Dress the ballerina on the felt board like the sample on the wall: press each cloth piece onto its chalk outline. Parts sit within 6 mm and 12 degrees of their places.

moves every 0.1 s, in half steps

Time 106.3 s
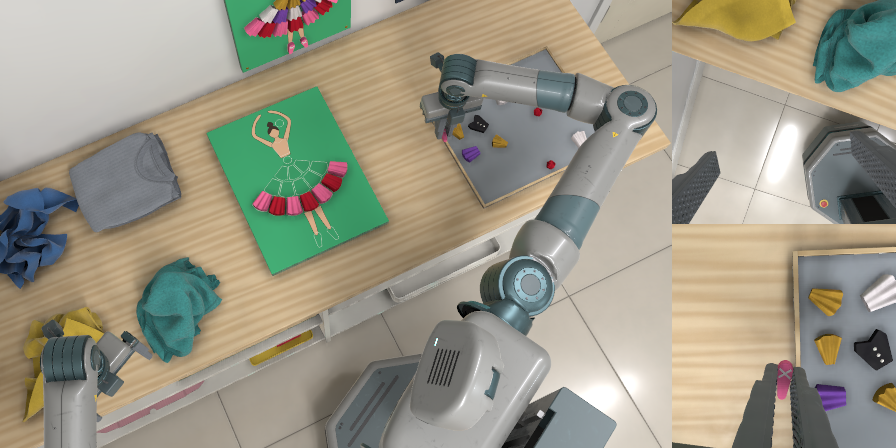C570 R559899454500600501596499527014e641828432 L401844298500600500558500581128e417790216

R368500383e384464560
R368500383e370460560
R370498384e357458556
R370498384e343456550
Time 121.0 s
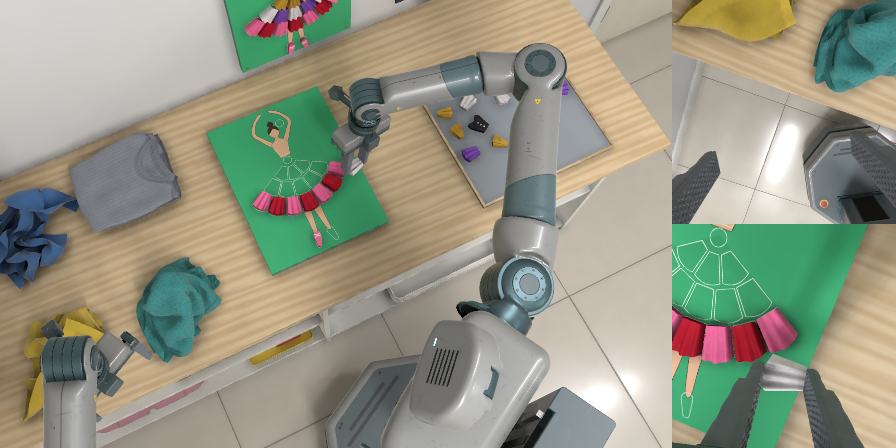C570 R505898434491599490575513564039e599818447 L401844298500600500558500581128e417790215

R337498468500444503500e315480505
R340498468501448501500
R342500469501450501500
R351506471501456501500
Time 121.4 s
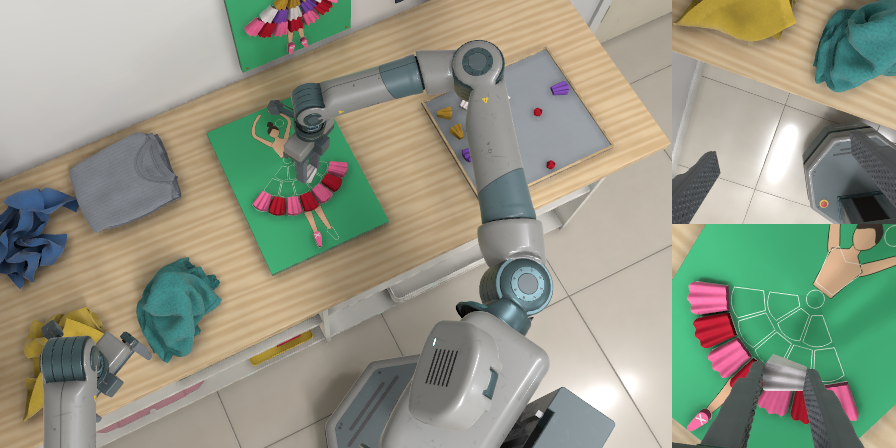C570 R478898429494599488553513584039e569815447 L401844298500600500558500581128e417790215

R366514473500462503500
R398524478500472503500
R429530486500480503500
R465524493
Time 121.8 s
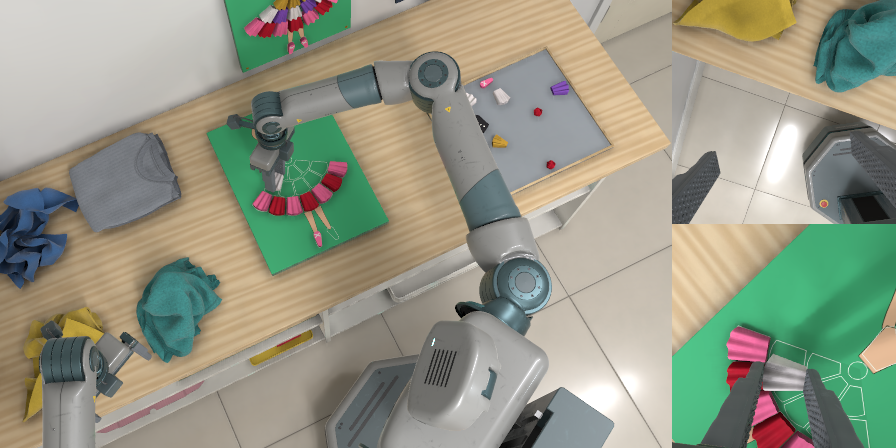C570 R461902426496599487538514591039e549818443 L401844298500600500558500581128e417790215

R486512497
R497504500501498501500
hold
R503498500
hold
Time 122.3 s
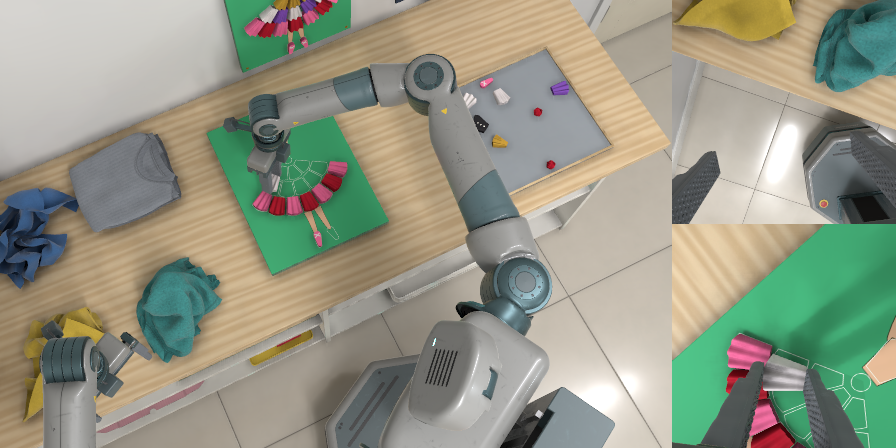C570 R460903426495599487537514592039e546819442 L401844298500600500558500581128e417790215

hold
hold
R504498501
R504498501
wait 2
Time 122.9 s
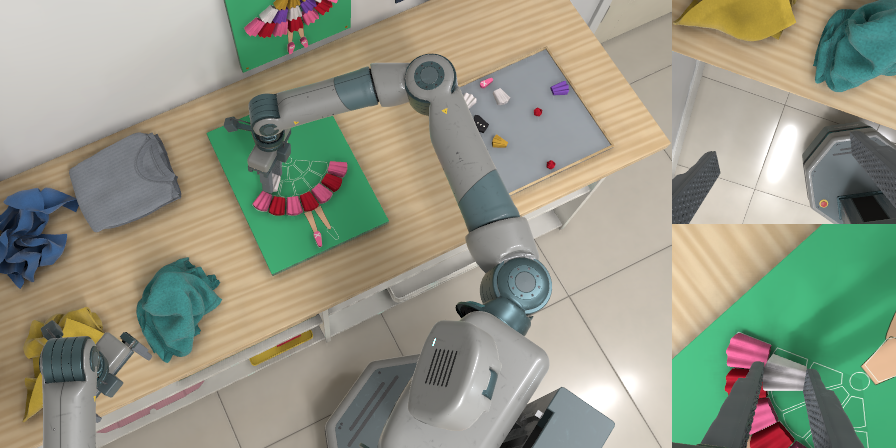C570 R460903426495599487537514592039e547819442 L401844298500600500558500581128e417790215

hold
R503508500
R503520500
R503528500
R503530500
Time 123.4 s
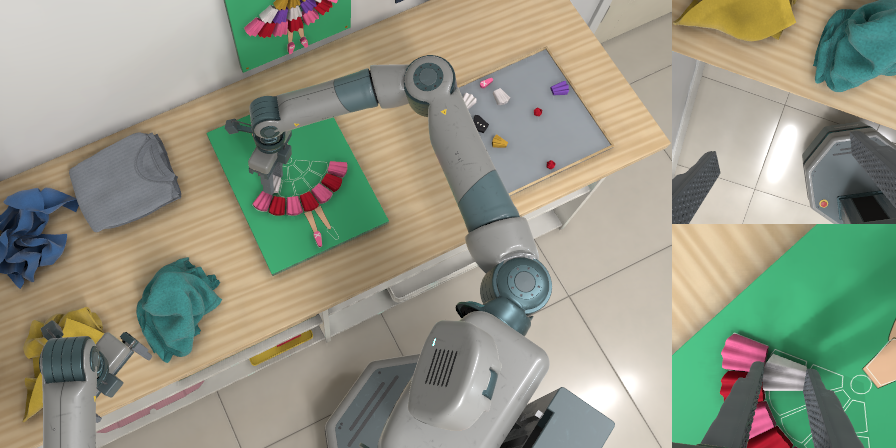C570 R460907426496599487537514592039e547821442 L401844298500600500558500581128e417790215

R501522499
R501516499
hold
hold
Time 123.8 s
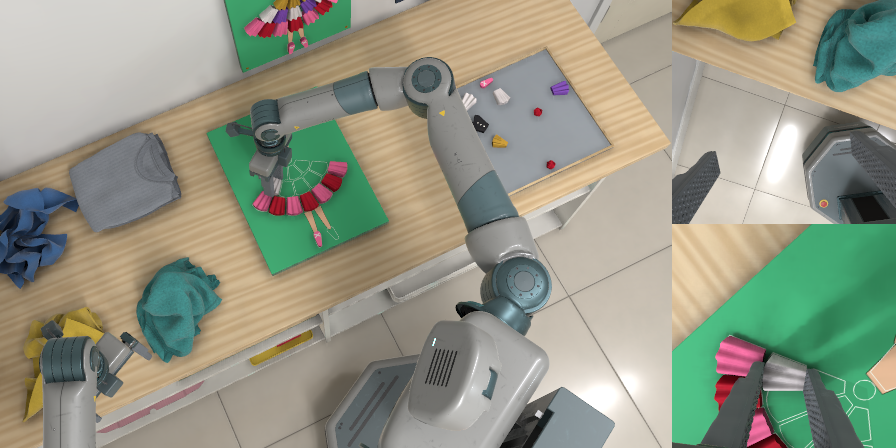C570 R460909426496599487537514592039e546822442 L401844298500600500558500581128e417790215

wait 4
R501500499
hold
hold
R501500499500502500510
R501500499500502500506
hold
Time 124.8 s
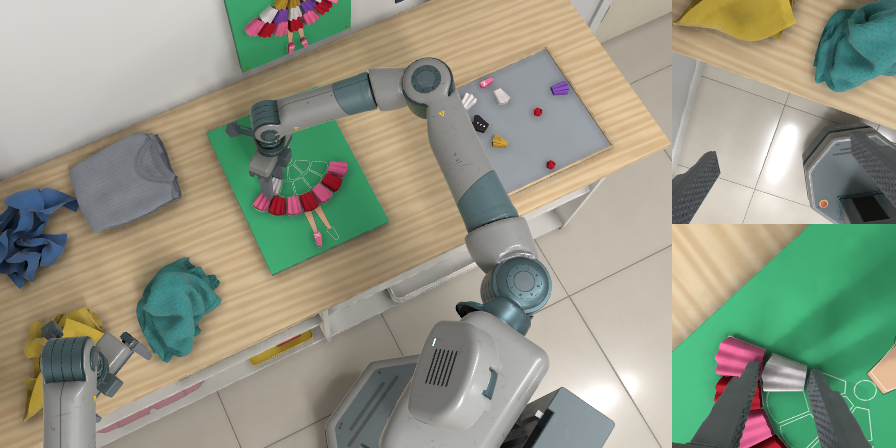C570 R460910426496599487537513592045e546823442 L401844298500600500558500581128e417790215

hold
R503492500
R503482500
R503476500503500500500e494482497
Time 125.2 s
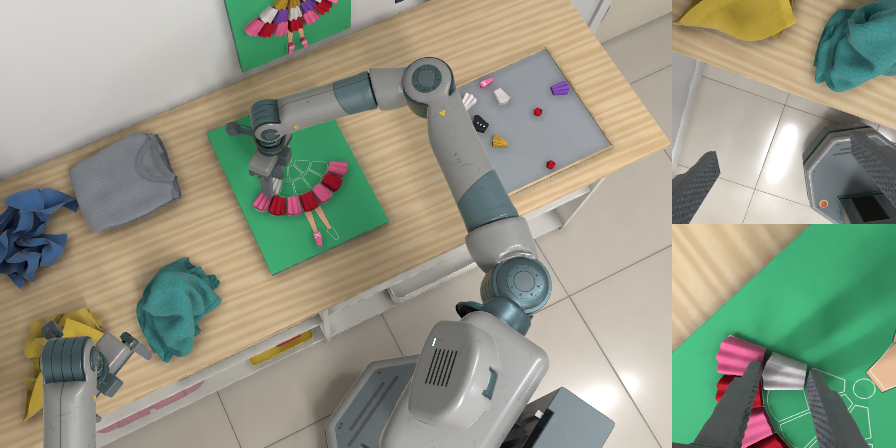C570 R460908426495599487538513592045e546822442 L401844298500600500558500581128e417790215

R501480499510500496500
R504490501517500494478
R506500508521498493500
R507502513518500493500
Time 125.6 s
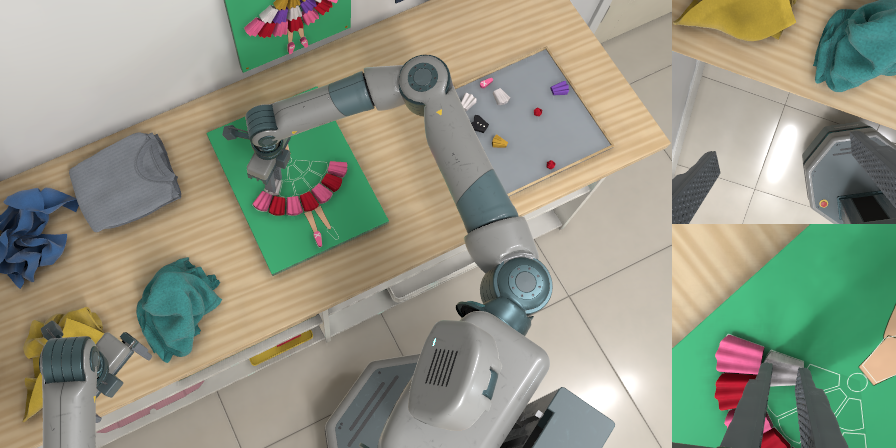C570 R461907427498600496537504593023e544818441 L401844298500600500558500581128e417790215

hold
R506500506506500497500
hold
R501498499500500500483
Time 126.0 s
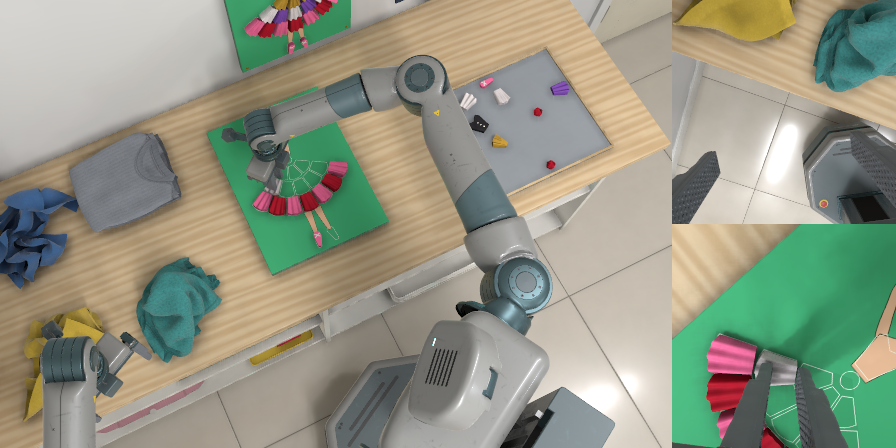C570 R461907428500600500538500593023e543817440 L401844298500600500558500581128e417790215

R501498499500500500500
hold
hold
R503502500
R501510499
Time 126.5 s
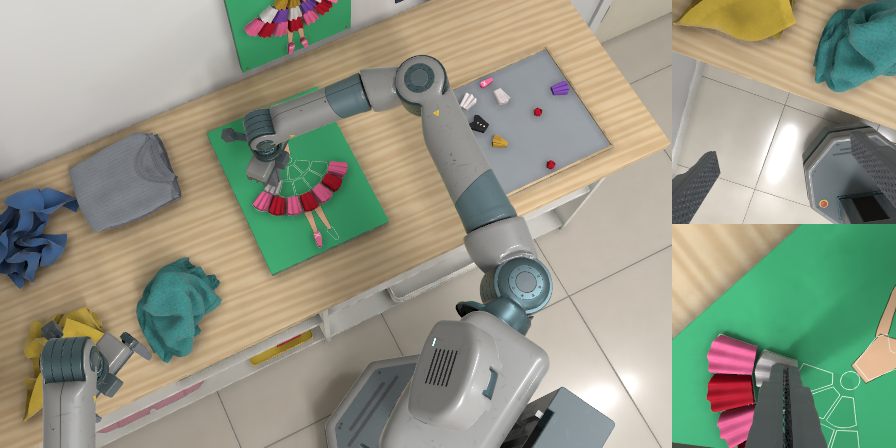C570 R461907428500600500538500593003e542817440 L401844298500600500558500581128e417790215

R501514499
hold
R503506500
hold
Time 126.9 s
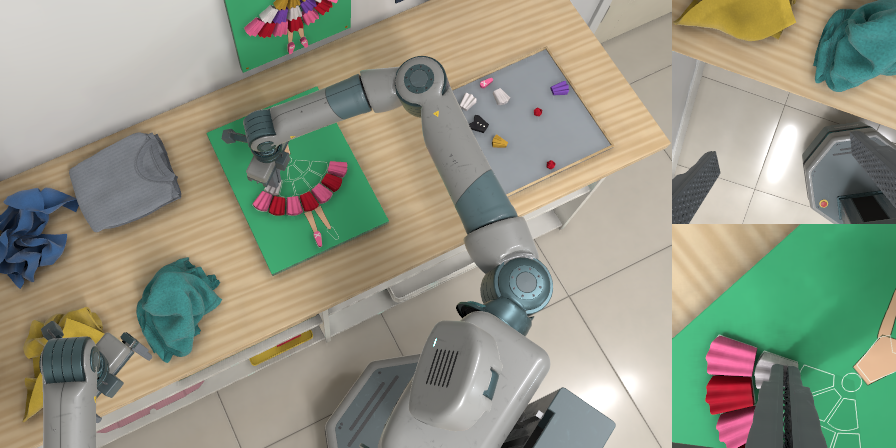C570 R461908428500600500538500593003e542818440 L401844298500600500558500581128e417790215

hold
R503488500
R504468501
R516448507500498500500
R531436514500494500525
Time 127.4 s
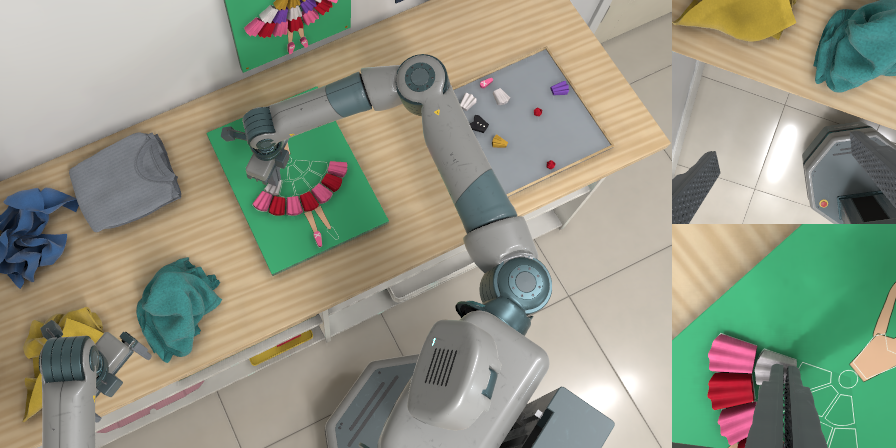C570 R461905428500600500537500593003e543816440 L401844298500600500558500581128e417790215

R564446532500490500500
R595462549500484500500
R620478566500480500500e619490531
R636490573500476500500
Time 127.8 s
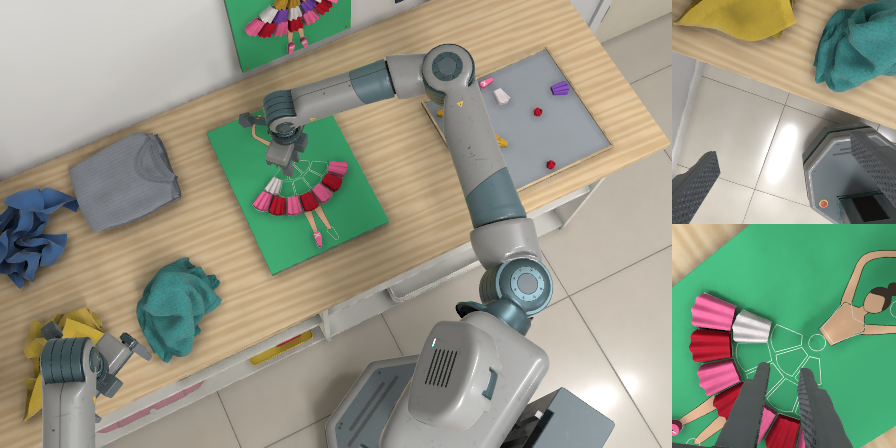C570 R474898435500600500530500595028e557813445 L401844298500600500558500581128e417790215

R643496577500474500500
R644500576500472500500
R646502577500470500500
R646502577501468499500e634518501
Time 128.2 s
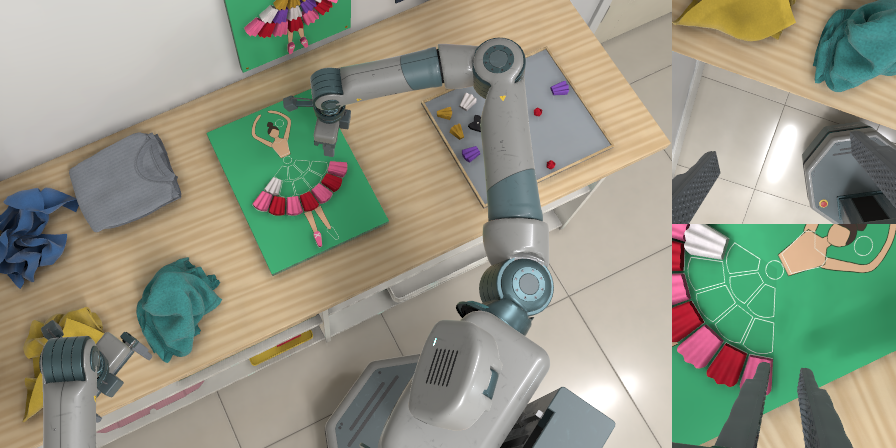C570 R497898448499600500515500599028e582815448 L401844298500600500558500581128e417790215

R646502577500468497500e632514493
R644500576500466497500
R644502576499466499500
R644500576500466500500
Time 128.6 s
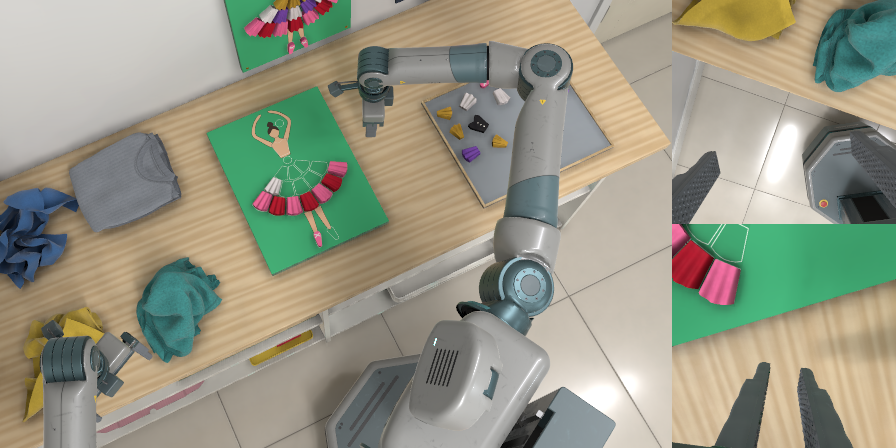C570 R521898461500600500496500600028e604818446 L401844298500600500558500581128e417790215

R646502577501466499500
R646502577501466499500
R644500576501466499500
R643502577501466499500
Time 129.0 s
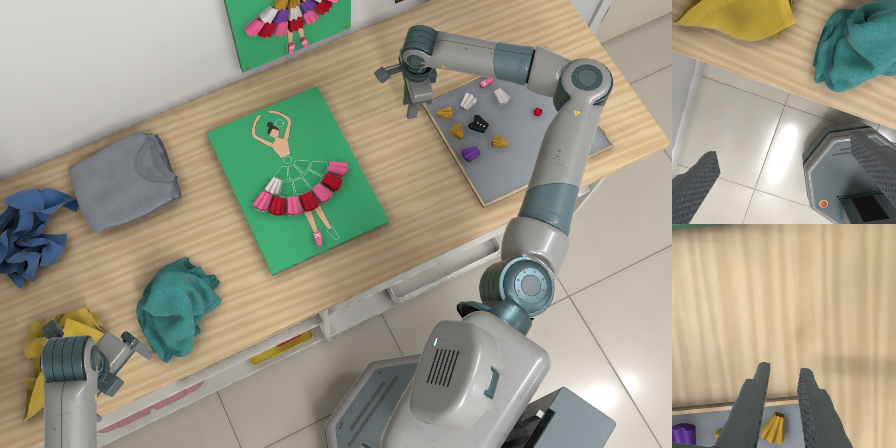C570 R545899474500600500476500597028e623823441 L401844298500600500558500581128e417790215

R644502576501468499500
R644502576501468499500
R644502576501470499500
R643506575501472499500
